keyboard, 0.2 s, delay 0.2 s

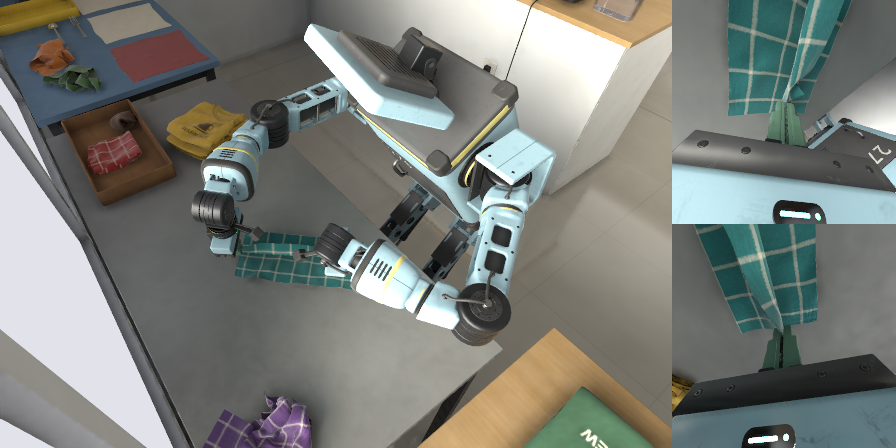R -249 892 678, 6 98 21, -8 22 -97, 2. L 9 897 658, 6 87 49, 8 -50 86, 2. Base. Camera 954, 0 76 65, 100 0 0

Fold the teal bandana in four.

R> f5 s2 i1 L> f5 s2
